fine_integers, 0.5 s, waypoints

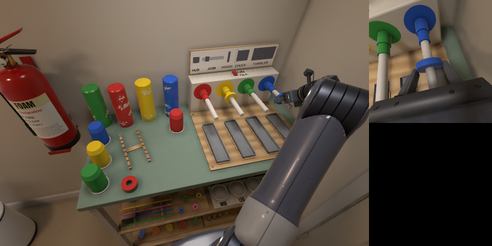R 583 -452 136, 69 0 -73, 1 -100 1, 57. Base. Head -12 44. Camera 21 135 637, 70 -15 -70, -21 -98 0
58260,-45214,13634,29172,247,11571,5666,0,0,0,-2104,7680

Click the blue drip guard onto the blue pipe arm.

63917,-45180,13657,29141,253,11635,4680,20,7,2,-2099,7678
